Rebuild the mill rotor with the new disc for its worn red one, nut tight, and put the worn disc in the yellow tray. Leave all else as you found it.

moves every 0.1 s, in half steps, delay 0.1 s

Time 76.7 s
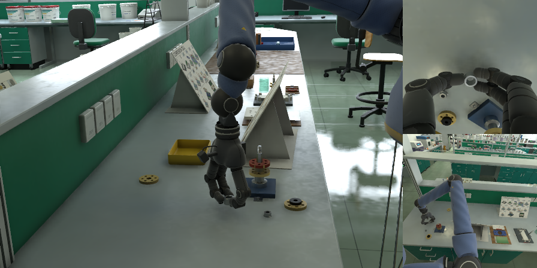C517 R516643547500600500450500586015t500479658i515516660m485519660e530494636

hold
hold
hold
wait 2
R502514499505500504500
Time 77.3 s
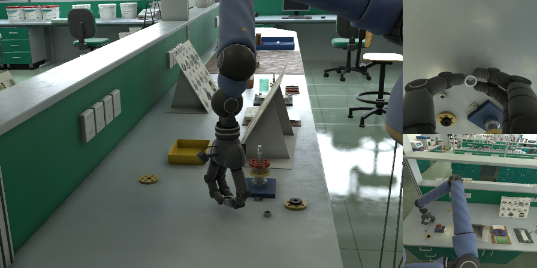C517 R516643547500600500450500586016t500479658i515516660m485519660e530494636

R500528500509500505500
R501528498
R501518498t500502499i500498499m500496498
Rt500501500i500499500m500499500
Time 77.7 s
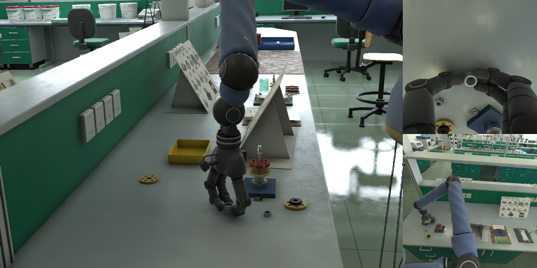C517 R516648547498600504450496586016t500479658i515516660m485519660e529496631

Rt500499500i500501500m500501500
Rt500498500i500502500m500502500
Rt500497500i500504500m500504500
Rt500495500i500505500m500505500
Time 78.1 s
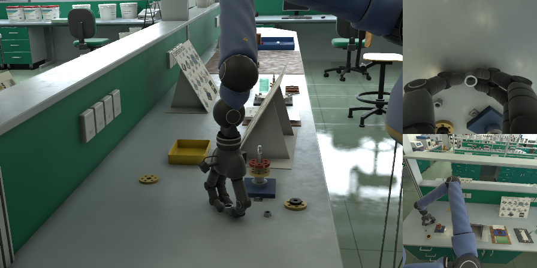C517 R516649547498600504450496586019t500477658i515517660m485520661e529497631

Rt500497500i500507500
hold
hold
Rm500500499
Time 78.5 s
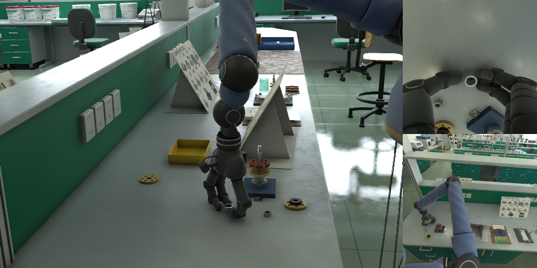C517 R516649547498600504450496586028t500474658i515524660m485524661e529497631

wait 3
R502478499
R502454499t500496500i500504499m500504500
R502432499t500489502i500512503m500513504
R504420499t500487506i500513505m500513506e521446513
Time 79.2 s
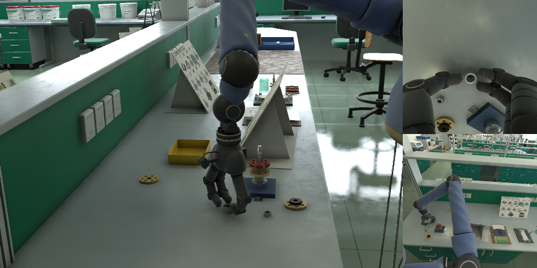C517 R516645547498600504450496586029t500473658i515525660m485525660e530494633

R507410504m500510505e525440516
R510402509
R517404522
R527414535m500501500
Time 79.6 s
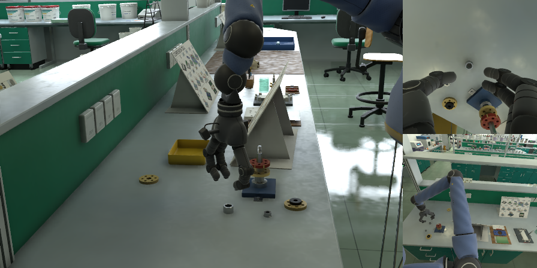C517 R516629548498600504450496586053t500461664i515537665m485537665e535480637

R540434556499502498500
R550452569
R554474579499504498500
R556490579499504498500e515488584
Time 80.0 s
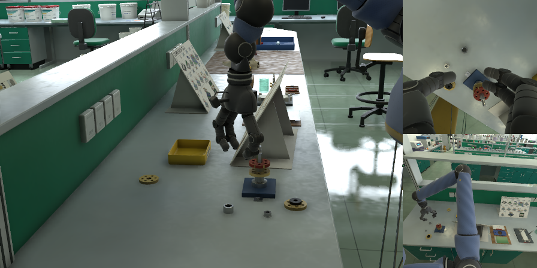C517 R524611559498600502451497587055t500460664i515538665m485538665e541470653

R556500577499504498500e513494581
R554502572499502498500e511500576
R538510553499502498500
R522520530
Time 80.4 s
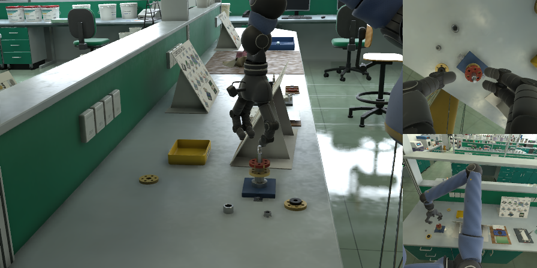C517 R536610576498600500453499588055t500460664i515538665m485538665e544468671

R512516510
R504504499
hold
hold
